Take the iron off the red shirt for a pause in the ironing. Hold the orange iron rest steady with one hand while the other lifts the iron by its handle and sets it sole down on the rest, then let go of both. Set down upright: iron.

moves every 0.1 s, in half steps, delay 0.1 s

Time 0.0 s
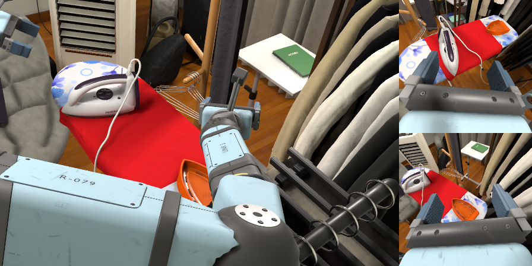C542 R530648442521534592598487483094e517587310 L395683537591540506505503400094e308683448

hold
R500500513 L507500504
R500502534501502502500 L517500507501498502500
R501508556501508502500 L527502513500496506500
R497514572501516502500 L535506519497494509500
R490520585499522504500 L541508523496490514500
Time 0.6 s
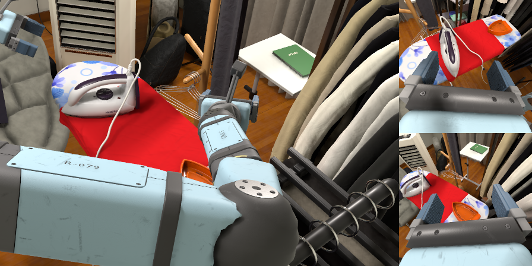C542 R530650456528534590596489474094e518586324 L402684541589546509509503400094e312683451

R482528591499528504500 L544510522496488516500
R475538589501530504500 L546512521496488516500
R469550583501530504500 L544516522496488516500
R468560573501532504500 L546520521497488518500
R464570566501532504500 L546522521497488518500
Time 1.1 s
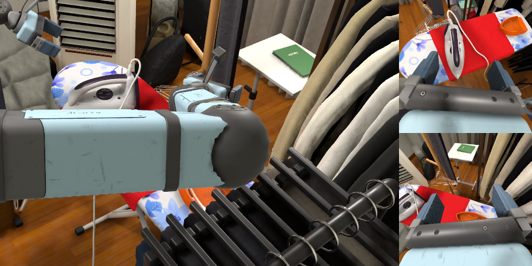C542 R524662477549535580587493451094e513592356 L414687546580558516519502402094e323683457

R462580553503532503500e452568590 L544524522495488516500
R464588538503530503500e449574578 L544526522495488516500
R468594525503530503500 L544530522495488516500
R472600511503530503500 L546532519495488516500
R479604498501526504500 L546532519494488514500
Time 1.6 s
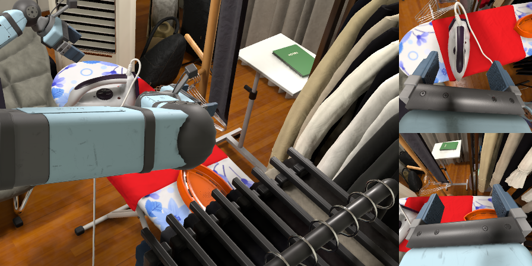C542 R514689487570535562567497426094e499613376 L428696553566572522531500405094e337681463

R483604486503524503500 L544534520496488514500
R490604476503524503500e444576523 L537534518496490514500
R494604468502522501500e445568517 L532532515495492510500
R501600462502520501500 L527526513498494507500
R504598457501518504500 L521520508
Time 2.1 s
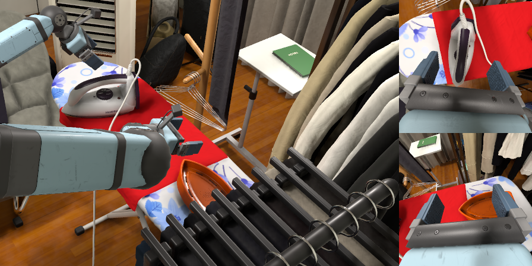C542 R512715480580535549552501414094e483634382 L437705557557579524538500407094e349677468

R507588456501514502500 L512510505
R508576458502510499500 L502504501498500501500
R510560464
R506544473501502502500
R505528484
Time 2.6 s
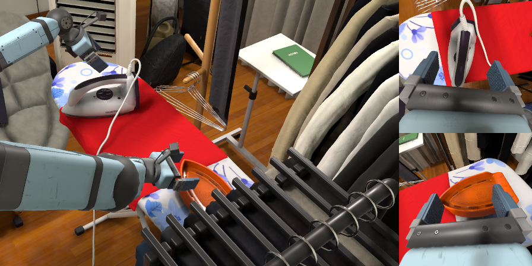C542 R515735470583536542544502410094e473647380 L438706557557579523538500408094e350677468

hold
hold
hold
hold
hold
R500500500e495516485
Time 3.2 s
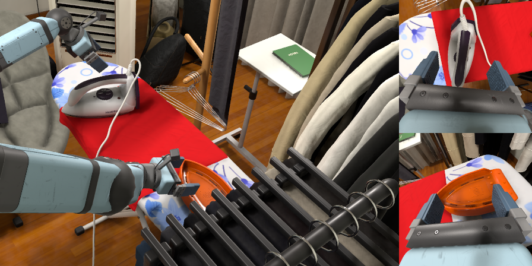C542 R515736469583536542544502410094e472648380 L438706557557579523538500408094e350677468

Re490528474
Re487532472
Re486530475
Re484530476
Re481528479
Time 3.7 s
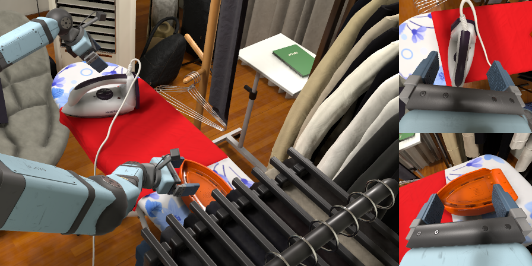C542 R515736469583536542544502410094e469656373 L438706557557579523538500408094e350677468

Re477528480
Re474528483
Re473526485
Re471524488
Re469524489
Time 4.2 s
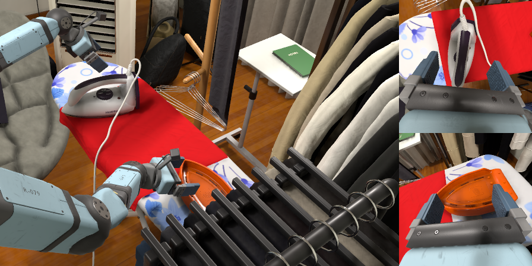C542 R515736469583536542544502410094e461663368 L438706557557579523538500408094e350676468

Re468522491
Re465520494
Re463520497
Re464518499
Re471512501
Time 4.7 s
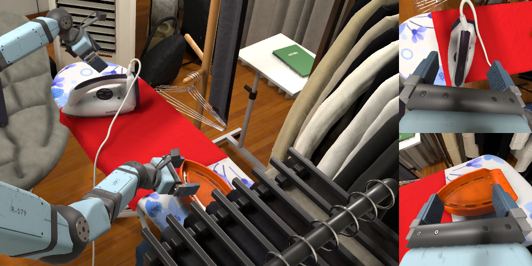C542 R515736469583536542544502410094e452669367 L438706557557579523538500408094e350677468

hold
hold
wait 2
L500498500
Re499508496
hold
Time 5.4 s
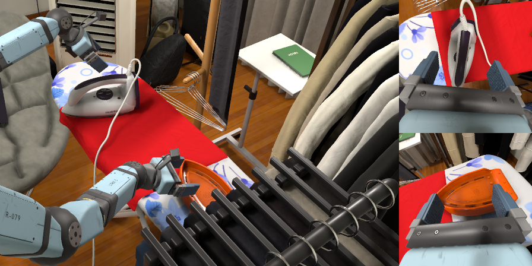C542 R515736469583536542544502410094e450670367 L438706557557579523538500408094e350677468

Re499516490 Le497510503
R500498500e500520487
Re500522487 Le501516502
Re501520489 Le501516502
Re500524487 Le501518502
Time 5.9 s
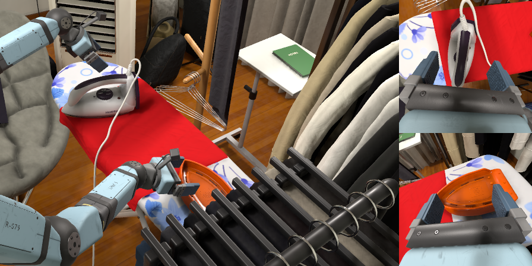C542 R515736469583536542544502410094e450675364 L438706557557579523538500408094e350680469

Re500526487 Le501520502
Re500528487 Le502522501
Re500530487 Le503524503
Re502532485 Le503526503
Re502534485 Le504526505
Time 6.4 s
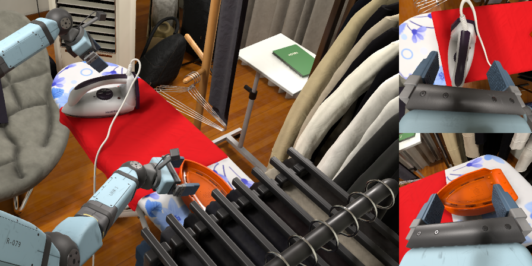C542 R515736469583536542544502410094e450683360 L438706557557579523538500408094e350687470

Re500536487 L502498501e504528505
R501498502e500536487 Le504530505
Re502538487 L500500500e504532505
Re502540487 Le504532505
Re502540487 Le504534507
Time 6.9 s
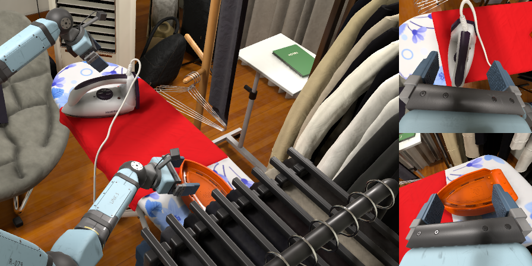C542 R515736469583536542544502410094e450694356 L438706558557579523538500408094e352695471

Re503540489 Le504534507
Re503542491 Le507534508
Re503542491 Le507534508
Re504542493 Le507534510
Re504542493 Le507534510
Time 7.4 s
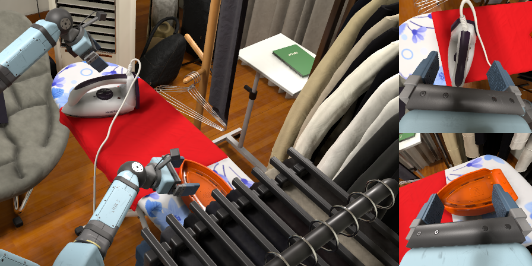C542 R515736469583536542544503410094e451705354 L438706558557579523538500408094e353705474

Re505542494 Le509534510
Re505540494 Le509534510
Re505540496 L500498500e510532512
Re505540496 Le510532512
Re506540498 Le510532512
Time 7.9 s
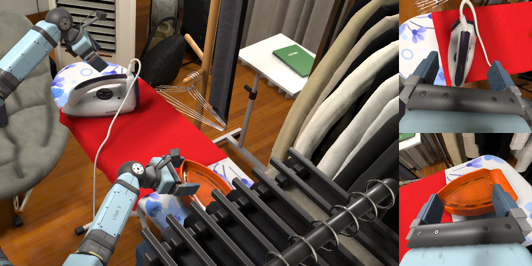C542 R515736469583536542544502410094e453717352 L438706557557579523538500408094e356714477

Re506538498 Le510532514
Re506538500 Le510530514
Re504538501 Le510530514
Re504538501 Le510530514
Re507538502 Le510530514
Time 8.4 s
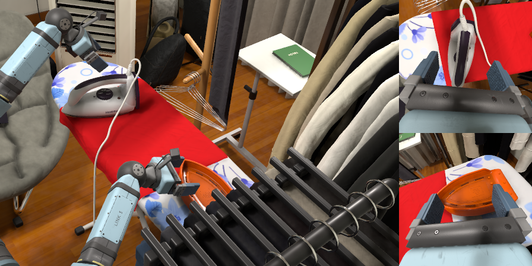C542 R515736469583536542544502410094e454727352 L438706557557579523538500408094e359723481

Re507536502 Le510528514
Re507534502 Le512526513
Re507534504 Le512526513
Re507536504 Le511526515
Re507536504 Le513526515
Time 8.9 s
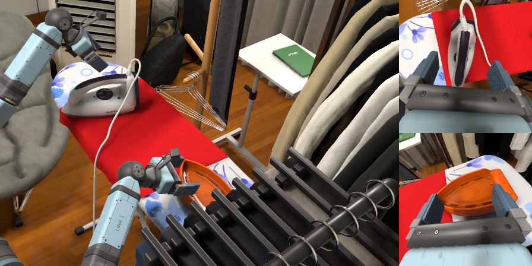C542 R515736469583536542544503410094e456737353 L438706557557579523538500408094e363730485

Re508536506 Le513526515
Re506536506 Le513526515
Re506534506 Le513524515
R500500500e509532508 Le513524515
Re509534508 Le513524515
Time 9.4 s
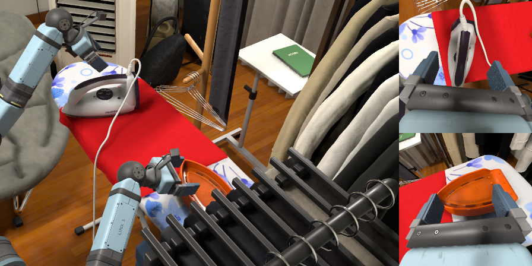C542 R515736469583536542544502410094e458747355 L438706557557579523538500408094e366737489

Re507534508 Le513524515
Re507532510 Le513522515
Re507532510 Le513522515
Re507530510 L500502500e513520515
Re507526508 Le510518512
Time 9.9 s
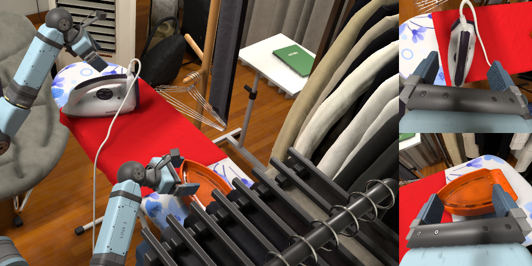C542 R515736469583536542544502410094e461756358 L438706557557579523538500408094e370743493

Re504522507 Le509514510
Re504520507 Le509512510
R500502500e504518507 Le509512508
Re504516507 Le507510508
Re504514505 Le506510506
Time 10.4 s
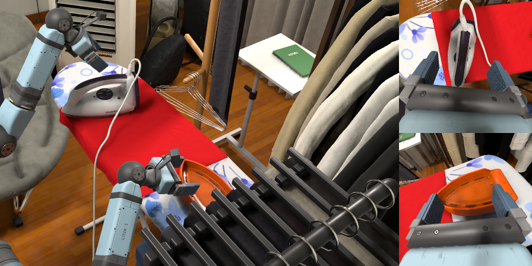C542 R515736469583536542544502410094e462762360 L438706557557579523538500408094e373746496

Re504514505 Le506508506
hold
Re503510503 Le503506503
L500502500
Re503508503 Le503506503
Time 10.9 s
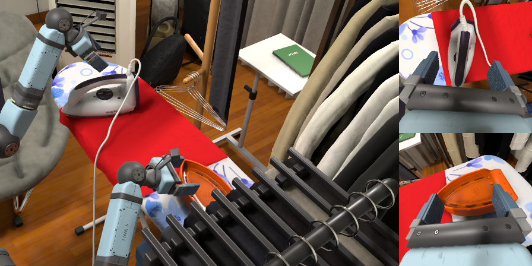C542 R515736469583536542544502410094e463765361 L438706557557579523538500408094e374748497

hold
hold
hold
hold
R506522500501500496460 L507528504500500500494
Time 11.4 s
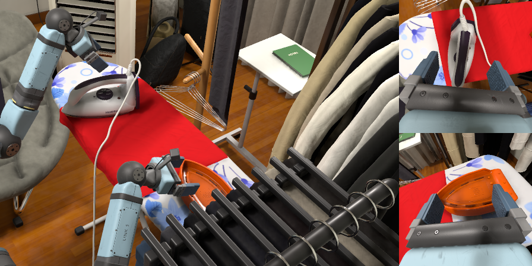C542 R515736469583536542544502410094e463765361 L438706557557579523538500408094e374748498

R511540501504500493460 L515556508502500499486
R509544501502498493460 L514576506
R504536499501498496460 L509584503500500500497e475540472
R501528498501500498460 L504574501e474536477
R500522500500500500474 L501556502
